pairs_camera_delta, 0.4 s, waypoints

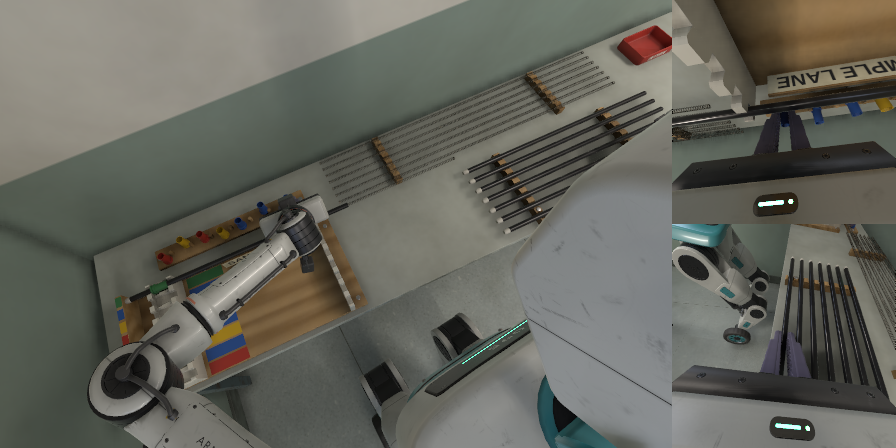R 636 -100 796, -65 55 53, -41 -83 37, 11. L -111 -47 834, -19 -25 95, -91 40 -8, 16. Base. Camera 775, -8 -38 -92

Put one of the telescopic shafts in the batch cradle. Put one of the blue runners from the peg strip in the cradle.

R: position x=-10 y=-19 z=-45 grip=-11 | L: position x=-7 y=-13 z=-40 rotation rx=-0.9 ry=-0.2 rz=+1.2 grip=-4
